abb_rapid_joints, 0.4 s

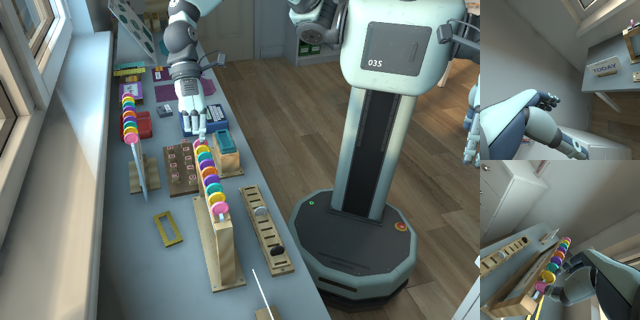R joints 145 16 -33 93 -50 -22 -39, 539 -339 967, 6 4 -100, 82 57 7, 13, tips 13 22 104, 13 57 106, 5 36 62, -9 34 55. L joints 152 20 45 98 52 -18 -15, 544 137 1073, 0 0 -100, -100 0 0, 81, tips 13 10 103, 18 -89 104, 3 -89 105, -11 -90 102. Torso joints 646. Base. Camera 1090 1 1395, -72 -33 -62, -39 92 -3
T_ROB_R: MoveAbsJ [145.1,16.0,-33.0,92.7,-49.5,-21.6,-38.9], vmax, fine, tool0;
T_ROB_R: g_MoveTo 12.7;
T_ROB_R: Set_thumb [13.0,21.5,104.4];
T_ROB_R: Set_index [13.0,57.3,105.5];
T_ROB_R: Set_middle [5.5,36.5,62.0];
T_ROB_R: Set_ring [-8.6,33.8,55.3];
T_ROB_L: MoveAbsJ [151.7,20.0,45.5,97.8,52.0,-18.4,-15.1], vmax, fine, tool0;
T_ROB_L: g_MoveTo 80.6;
T_ROB_L: Set_thumb [12.6,10.3,103.3];
T_ROB_L: Set_index [17.7,-89.0,104.3];
T_ROB_L: Set_middle [3.4,-89.5,105.3];
T_ROB_L: Set_ring [-10.6,-90.1,102.1];
Set_torso [645.8];
Set_base [0.0,0.0,0.0];

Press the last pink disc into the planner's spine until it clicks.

T_ROB_R: MoveAbsJ [144.0,15.2,-31.7,91.1,-48.9,-22.5,-37.5], vmax, fine, tool0;
T_ROB_R: g_MoveTo 14.4;
T_ROB_R: Set_thumb [13.3,20.3,104.8];
T_ROB_R: Set_index [13.0,58.4,105.0];
T_ROB_R: Set_middle [5.5,36.6,62.2];
T_ROB_R: Set_ring [-8.6,33.5,54.8];
T_ROB_L: MoveAbsJ [151.8,20.0,45.5,98.0,52.1,-18.4,-15.0], vmax, fine, tool0;
